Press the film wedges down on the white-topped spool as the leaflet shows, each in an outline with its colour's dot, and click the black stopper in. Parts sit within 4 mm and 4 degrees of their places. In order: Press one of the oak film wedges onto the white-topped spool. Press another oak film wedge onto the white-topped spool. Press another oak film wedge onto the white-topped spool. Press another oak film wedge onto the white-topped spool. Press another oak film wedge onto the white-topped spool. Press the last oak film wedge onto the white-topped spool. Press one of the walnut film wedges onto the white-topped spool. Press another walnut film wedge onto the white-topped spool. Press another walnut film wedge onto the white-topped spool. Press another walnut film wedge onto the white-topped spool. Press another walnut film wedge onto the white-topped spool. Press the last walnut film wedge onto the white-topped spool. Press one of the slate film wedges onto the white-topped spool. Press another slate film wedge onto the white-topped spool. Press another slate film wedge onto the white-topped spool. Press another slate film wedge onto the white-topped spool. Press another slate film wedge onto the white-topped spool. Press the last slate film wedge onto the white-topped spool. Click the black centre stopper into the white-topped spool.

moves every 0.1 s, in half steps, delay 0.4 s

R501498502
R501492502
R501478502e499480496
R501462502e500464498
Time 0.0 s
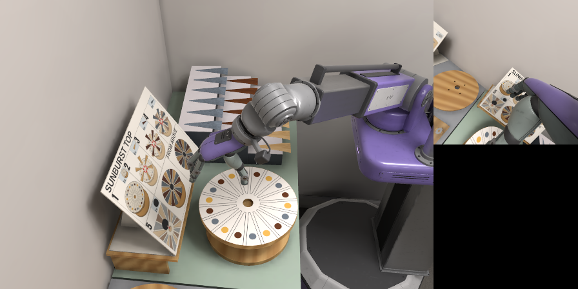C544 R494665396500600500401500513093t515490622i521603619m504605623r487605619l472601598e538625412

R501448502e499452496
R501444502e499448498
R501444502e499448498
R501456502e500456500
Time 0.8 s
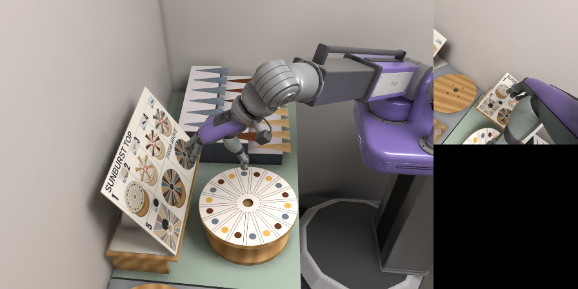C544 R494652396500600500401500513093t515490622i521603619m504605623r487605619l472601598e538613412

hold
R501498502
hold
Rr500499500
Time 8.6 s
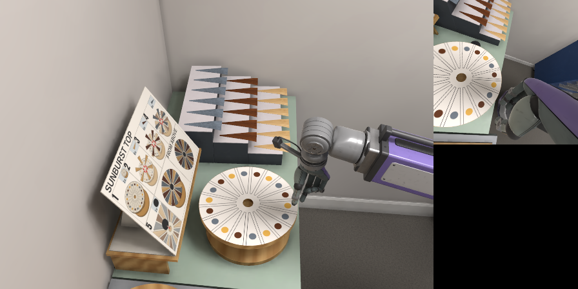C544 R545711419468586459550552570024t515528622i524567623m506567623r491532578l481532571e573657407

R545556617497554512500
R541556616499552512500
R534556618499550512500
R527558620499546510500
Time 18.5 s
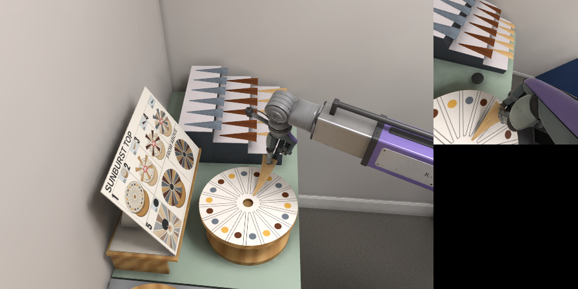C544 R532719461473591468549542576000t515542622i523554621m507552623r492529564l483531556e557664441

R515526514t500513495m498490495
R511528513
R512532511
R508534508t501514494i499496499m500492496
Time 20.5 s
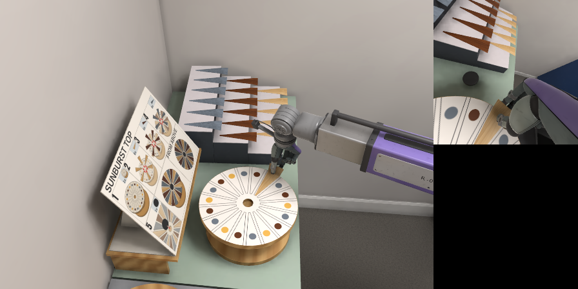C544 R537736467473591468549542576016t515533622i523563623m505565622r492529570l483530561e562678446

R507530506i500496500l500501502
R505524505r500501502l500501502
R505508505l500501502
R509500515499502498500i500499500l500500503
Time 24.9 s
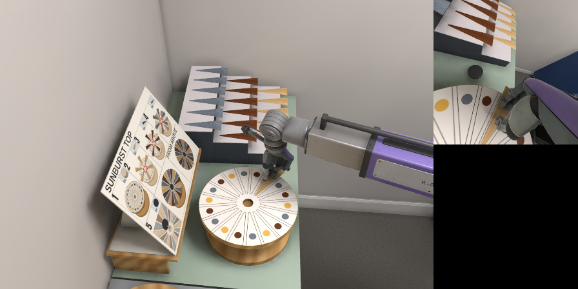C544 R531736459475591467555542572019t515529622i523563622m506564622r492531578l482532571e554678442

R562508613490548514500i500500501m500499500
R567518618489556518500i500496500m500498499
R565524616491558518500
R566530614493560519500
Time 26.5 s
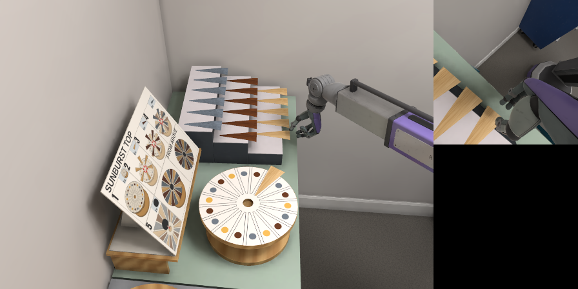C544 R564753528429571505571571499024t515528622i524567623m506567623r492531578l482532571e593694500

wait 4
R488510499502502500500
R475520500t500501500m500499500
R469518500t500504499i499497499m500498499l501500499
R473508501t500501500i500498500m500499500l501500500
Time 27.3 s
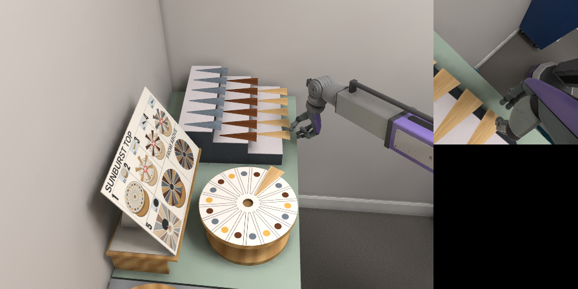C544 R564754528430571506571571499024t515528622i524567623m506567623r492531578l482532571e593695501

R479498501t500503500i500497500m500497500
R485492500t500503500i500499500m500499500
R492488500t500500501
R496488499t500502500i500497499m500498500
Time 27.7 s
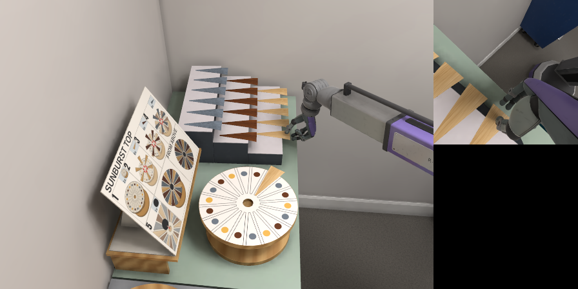C544 R560757529430571507571571499021t515530621i524565623m506566622r492531578l482532570e589698501

R498492500t500503500m500496500
hold
Rt500503499i500502501m500501500
R500498498t500507497i499499500m500499499r500500497l501500498
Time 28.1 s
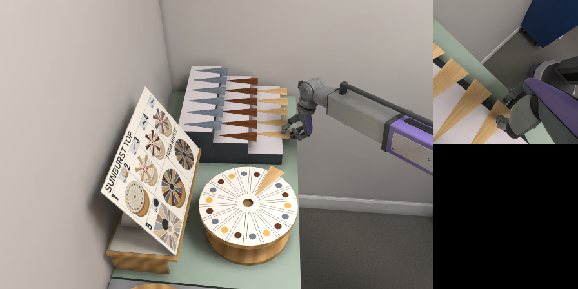C544 R557755529430571507571571499018t515531622i524563623m506565622r492531578l482532570e586697501

Rt500501500i500501500m500498500r499500500l500501500
Rt500501502i500497500m500497501
Rt500500502i500499500m500497501
Rt500503501i500498500m500496501
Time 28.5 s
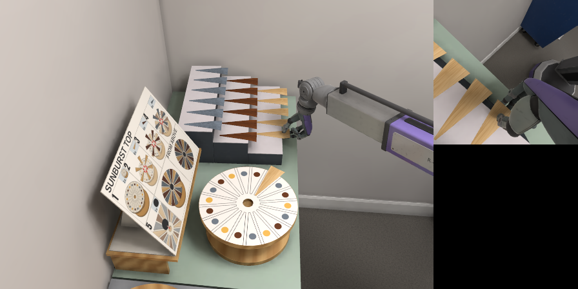C544 R557755529430571507571571499012t515536621i524562623m506562622r492531578l482532570e586696501

Rt500505500i500497500m500495500
Rt500505500i500496499m500495500
Rt500504500i500495499m500495500
Rt500500499i500496499
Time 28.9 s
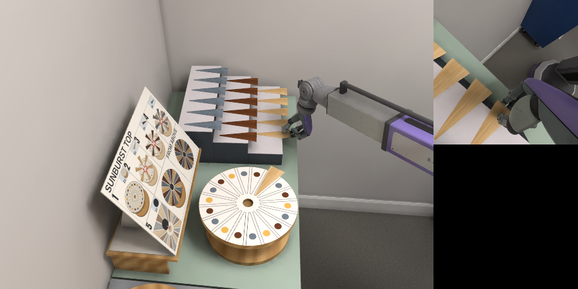C544 R557755529430571507571571499007t515538622i524560622m506558623r491531578l482533570e586696501

Ri500497499m500498499
Rt500505498i499500500m500497498
Rt501512496i499498500m500495498r500500497l501499499
Rt502517494i499495499m499493497r501499496l502499496
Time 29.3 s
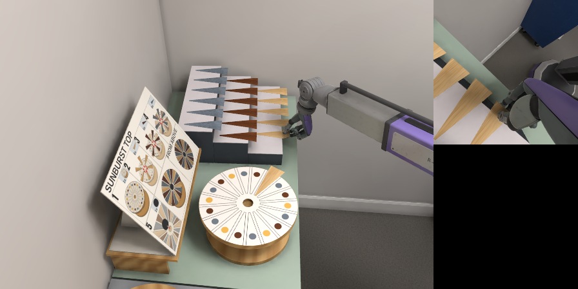C544 R557755529430571507571571499000t515541623i524555621m506554624r491531578l482533570e586696501

R498492500t502517493i499494498m499491496r501499496
R494480500m499491495r500499496l502500496
R489464501r500499496l501499496
R483450502r500499496l501499496
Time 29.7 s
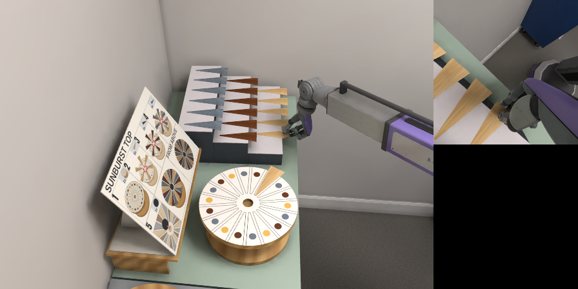C544 R557755529430571507571571499000t515542622i523555621m506553624r491531577l482532569e586696501

R477444502r500499496l501499496
R477434502t501515493i499494498r500499496l501500496
R479428501t501514494r500499496
R483428502m499490495r500499496l500500498
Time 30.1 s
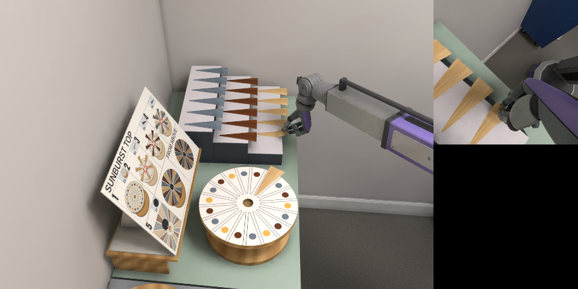C544 R555750529430571507571571499000t515542622i523554621m506553623r492530572l483531563e585693501

R490428499
R499424498r500500497l500501499
R503436497
R504466499
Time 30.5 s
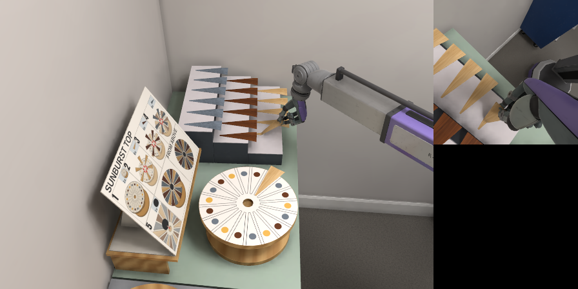C544 R550738530430571507571571499000t515543622i524555621m506553623r492528568l484531559e580683502

Ri498493498r500501497
R500500500
hold
hold
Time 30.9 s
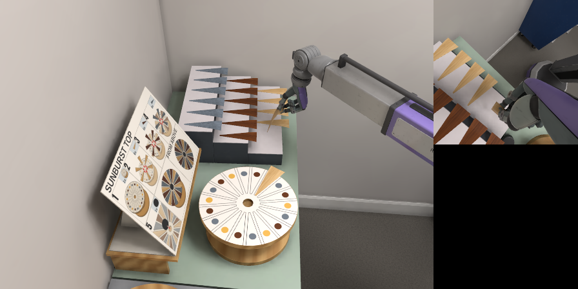C544 R550725529430571507571571499000t515543622i524555621m505553623r492528565l483531557e579671502

hold
R494478476499500498500
R488456449
R480446416500502494500
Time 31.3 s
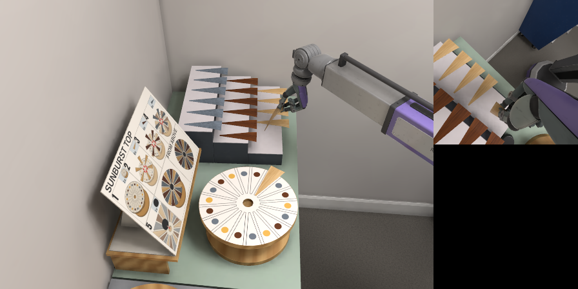C544 R549724530430571507571571499000t515543622i523554621m505553623r492529564l483531557e579670502

R473448394501502490500
R467450378499502487500
R468454376498502485500
R468460376498502485500
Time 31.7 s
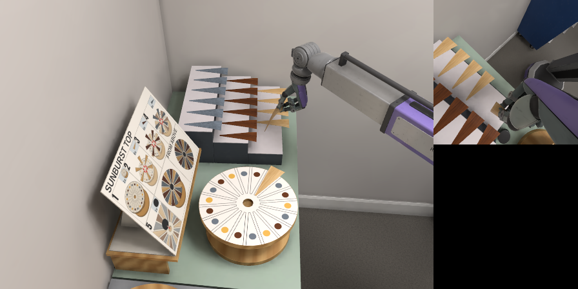C544 R548719523431572507572570498000t515543622i523554621m505553623r492529564l483531557e578667498

R468464374498502485500
R469466372498502485500
R469470372496502484500
R467472370496502484500
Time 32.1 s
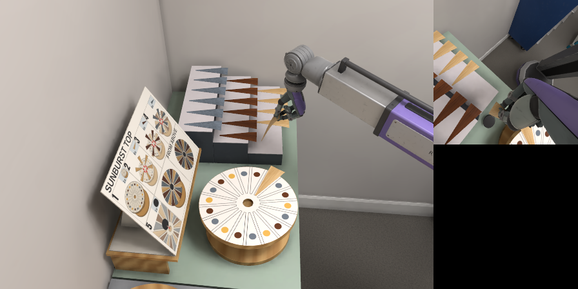C544 R542710500438578508578563497000t515543622i523554621m505553623r492529564l483531557e570658478

R469476370498502485500
R471482371498502485500
R472488373497502487500t500514494i499493497
R477498381497500489500
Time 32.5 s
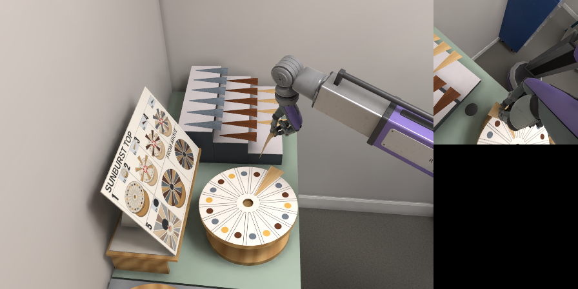C544 R536704474447584508584554495000t515543622i523554621m505553623r492529564l483531557e561652457

R484508395496500491500
R496524427
R507536454
R522540477498500500500
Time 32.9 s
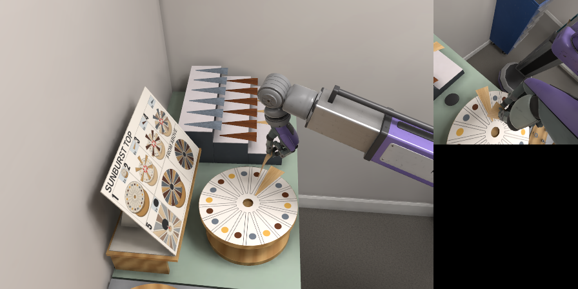C544 R531701449455589508589545493000t515543622i523554621m505553623r492529564l483531557e551649435

R534538488
R543534494
R545534495
R545532495
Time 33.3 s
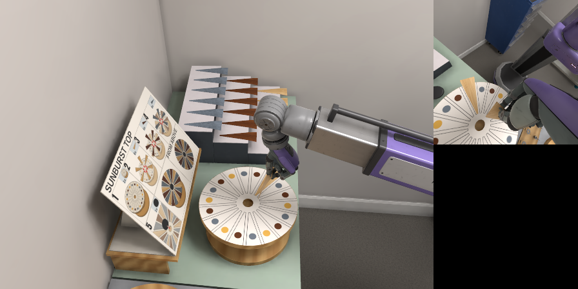C544 R530706435458590508590543493000t515543622i523554621m505553623r492529564l483531557e549653422

R540530496
R530522497
R519514499
R510506501
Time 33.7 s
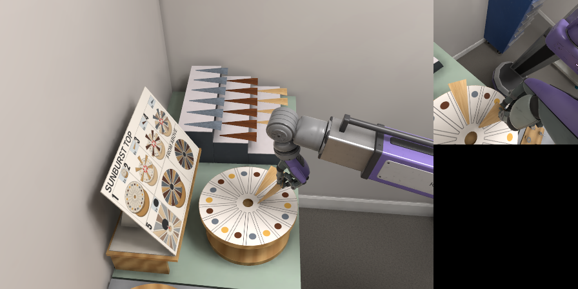C544 R538714433458591507590542492000t515543622i523554621m505553623r492529564l483531557e556659420

hold
R502500500
Rt500513494i498492497
hold
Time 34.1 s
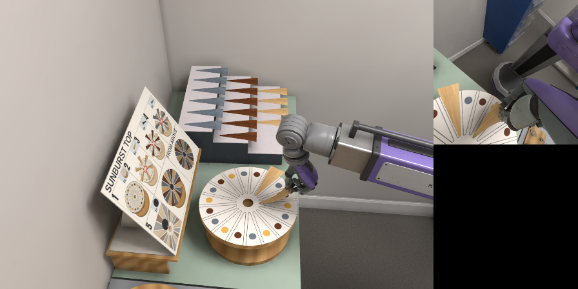C544 R543718433458591507590542492000t515543622i523554621m505553623r492529564l483531557e562663419

hold
hold
hold
hold
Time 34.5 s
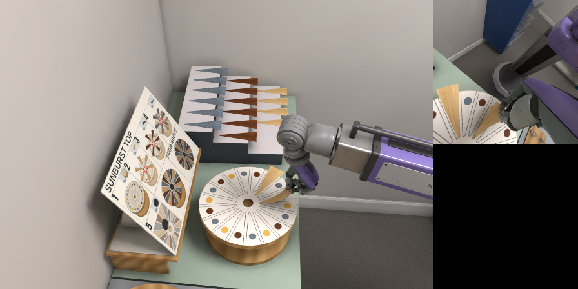C544 R544718433458591507590542492000t515543622i523554621m505553623r492529564l483531557e563664419

R503500503
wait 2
R500498500
hold
R506504500500496500500
R515516498502490499500
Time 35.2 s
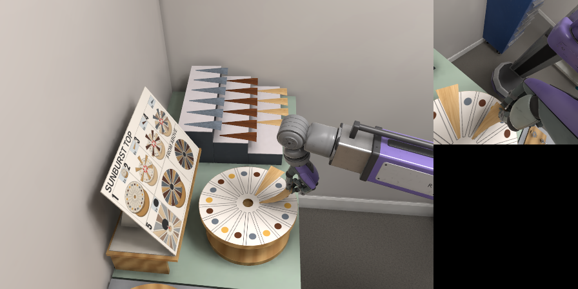C544 R544719433458591507590542492000t515543622i523554621m505552623r492529564l483531557e563664419

R519526497504490499500
R521528497
R519528499
R516530500
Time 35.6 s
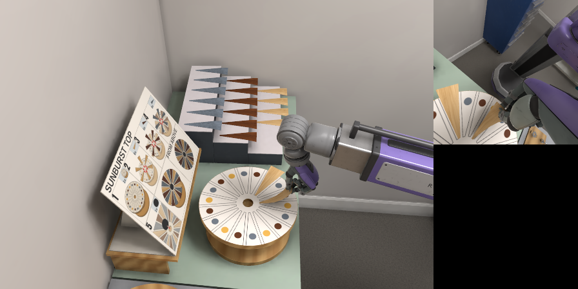C544 R544719433458591507590542493000t515543622i523554621m505552623r492529564l483531557e563664419

R513532499
R513534499
R511536499
R513536499
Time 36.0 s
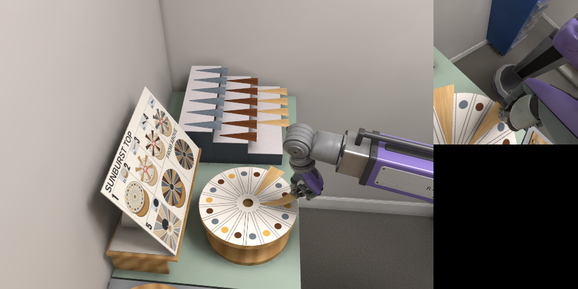C544 R548724432458591507591542498000t515543622i523554621m505552623r492529564l483531557e567669417

R510528501t500506498i500496499m500496498r500500499
Rt500501500i500501500m500499500r500500501l500500501
R502504500t500499500m500501500r499500500l499500500
Ri500501500r500500499l500500499
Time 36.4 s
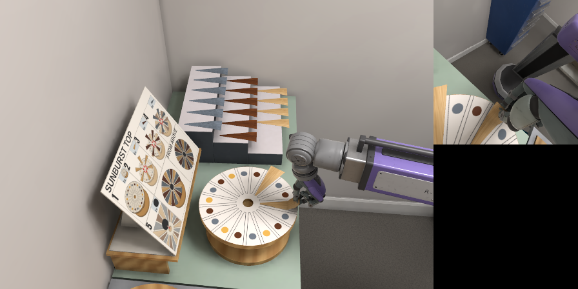C544 R550732432458591507591542498000t515543622i523554621m505552623r492529564l483531557e569675417

Rt500499500i500501500m500501500r500500499l501500500
Ri500501500m500502500l501500500
Rt500495500i500505501m499506500r500500501l500500501
Rt500489499i501513501m500514499r499501507l500499505
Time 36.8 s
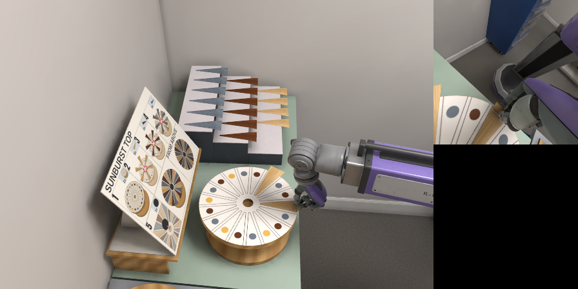C544 R551735432458591507591542498000t515541623i523555621m505553623r492529565l482531557e570678417

Ri501515502m501515499r499501506l500500509
Ri501514501m501512499l500501510
Ri500512500m501502500r500501503l500501505
Ri500505500m501497501r500501503l500501504
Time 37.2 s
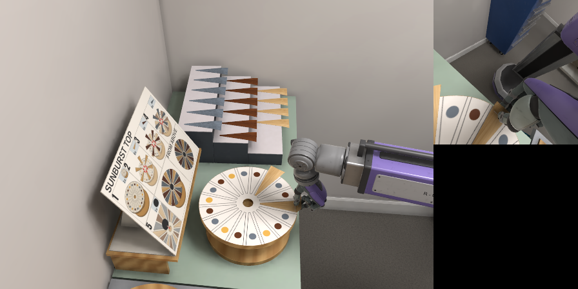C544 R551735432458591507591542498003t515539622i523558621m505556623r492529564l483531556e570678417

R504506501499500498500i500498500r500501503
R506522500500500494500i500495500r500501503
R506526500500500494500i500495500m500499500r500501502l500501502
R504516499r500500502l500501502
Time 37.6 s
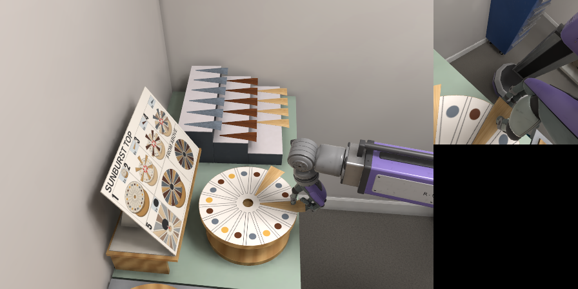C544 R551735432458591507591542498028t514530621i524576623m505570622r492530572l482531565e570678417

R510500501498502500500i500497500
R525492498496506499500i500499500l500500502
R529476499494506500500i500496500
R521452499494504500500
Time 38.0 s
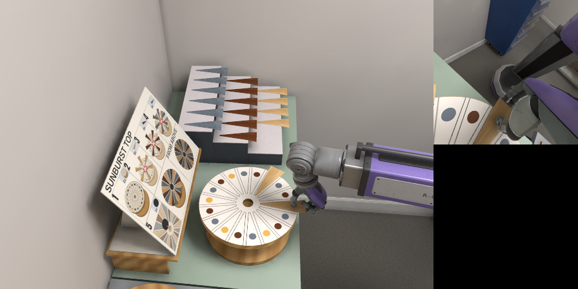C544 R552739431461592506592539498026t514529621i524573623m506567623r492532576l482532568e570681417

R504440501494502500500i500496500
R491444502t501505499i500499500m500497499l501500500
R470460505t500500501m500500499
R444478508t500499501i500499500
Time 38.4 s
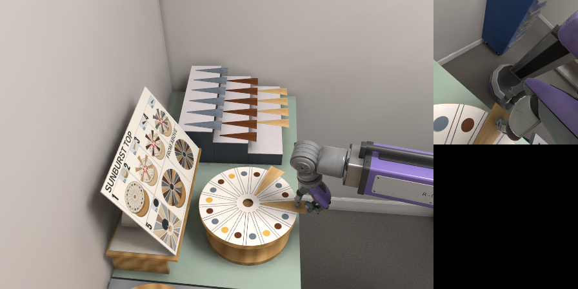C544 R556737431461592505592539494024t515529622i524570623m506567623r492531578l482532570e573679417

R420496513500502502500i500499500m500501500l500500501
R404510513500508506500
R399522516502510509500
R402530518
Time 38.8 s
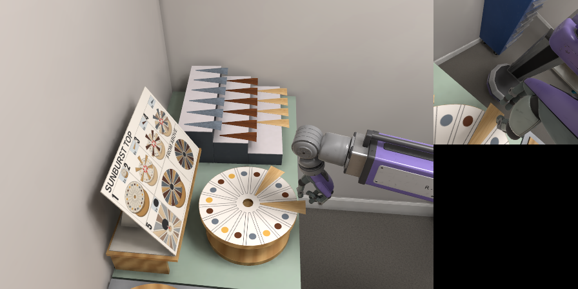C544 R554727431461592503592539492020t515531621i524567623m506565622r492531578l482532570e571671419

R421536519
R448538518
R474530512
R492516506
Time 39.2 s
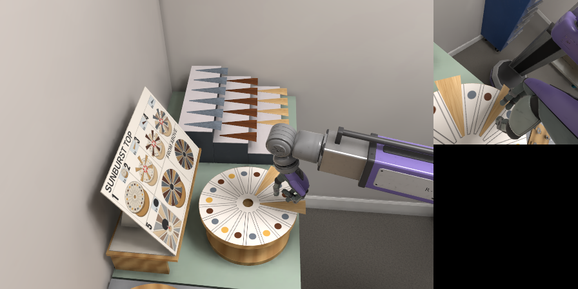C544 R536728434459591505590541489022t515529622i524566623m506566622r492531578l482532571e555672422

R513498499
R537486493m500501501
R546486491i501503501
R531502493i500501501
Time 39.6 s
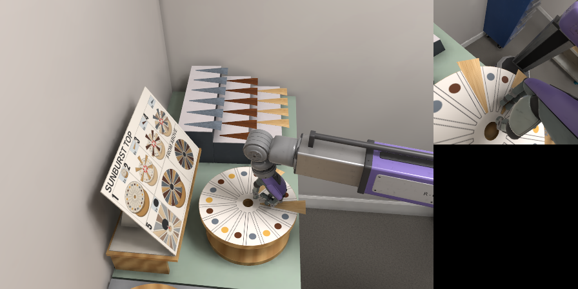C544 R524735437459591506590542488021t515529622i523565623m506566622r492531578l482532571e543678425

R511516499
hold
R511500497i500503500
R530486489i501505500
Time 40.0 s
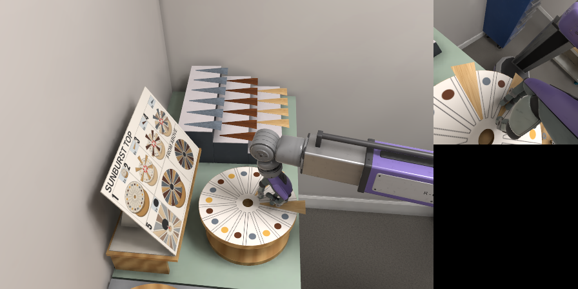C544 R529734436458591506590542488022t515529622i524566623m506566623r492531578l482532571e548676424

R539488485i501506501
R527502490i500501500
R509514498
R500510500i500498500
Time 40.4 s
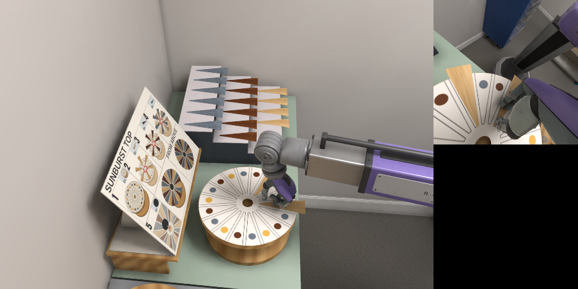C544 R531735436458591506590542488020t515529622i523564623m506564622r492531578l482532571e550678424

R508502500
R528488497i500501500
R534488496i500504500
R523504498i500501500
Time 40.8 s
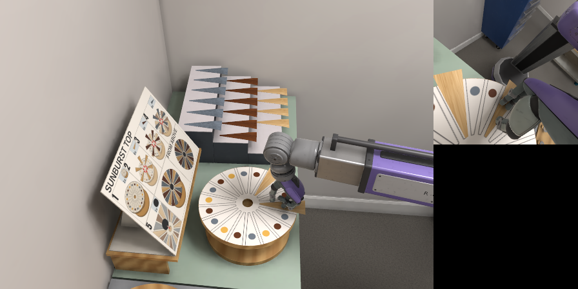C544 R537735434458591506590542488022t515529622i524566623m506566623r492531578l482532571e556677422

R506516500
Ri500499500
hold
hold
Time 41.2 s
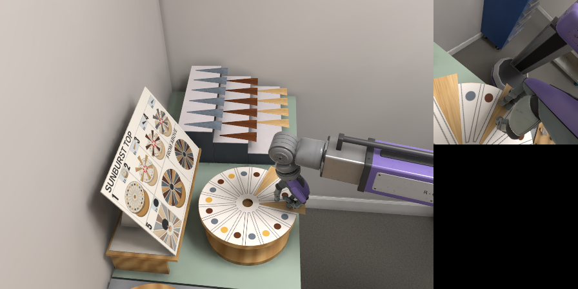C544 R541734433458591506590542488022t515529622i524566623m506566623r492531578l482532571e560676421

R503482521t500499500i500503500m500502500
R508462548500498502500
R522458584500498506500
R531472611502498509500
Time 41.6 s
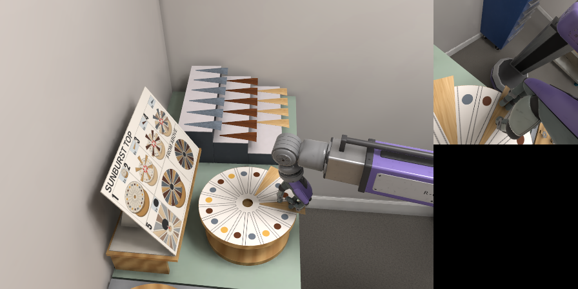C544 R542735433458591506590542488021t515529622i524564623m506565623r492531578l482532571e561678421

R536486627503498511500
R534498633503498513500i500499500
R536506635505498514500
R536512635505498514500
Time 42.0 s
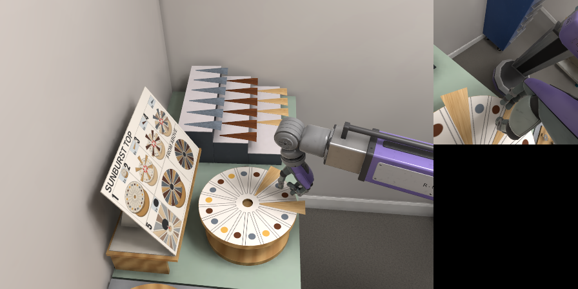C544 R544729445456590505589544489024t515528622i524567623m506567623r492531578l482532571e563673428

R535518631505496514500
R535522631505496514500
R535524631504498516500
R535526631504498516500
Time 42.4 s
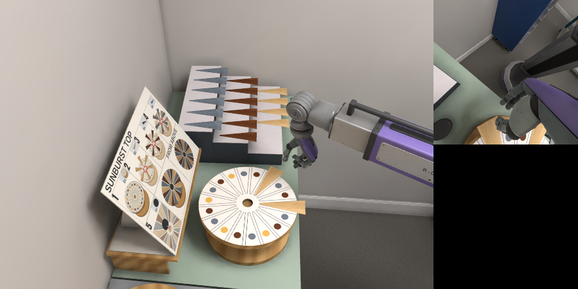C544 R551729471448585506585552491024t515528622i524567623m506567623r492531578l482532571e572672449

R533530630505498514500
R531534630505498514500
R531538630505498512500
R530542625505498512500
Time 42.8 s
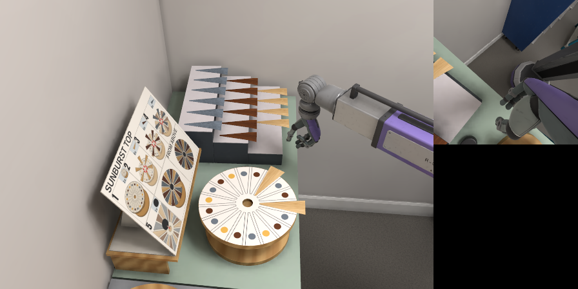C544 R557733497440580506579561494024t515528622i524566623m506567623r492531578l482532571e581676471

R526546616504498509500
R521550604502498507500
R512548582
R506542557
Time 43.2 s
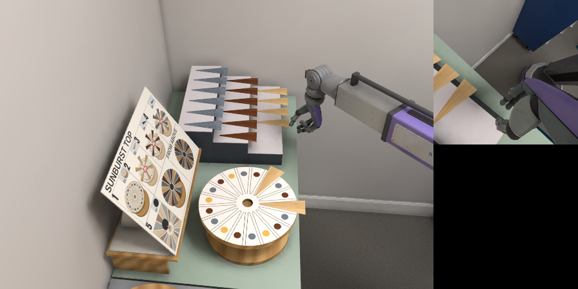C544 R563740523433574506574567497024t515528622i524566623m506567623r492531578l482532571e589682493

R501532529
R499520512
R498508501
hold
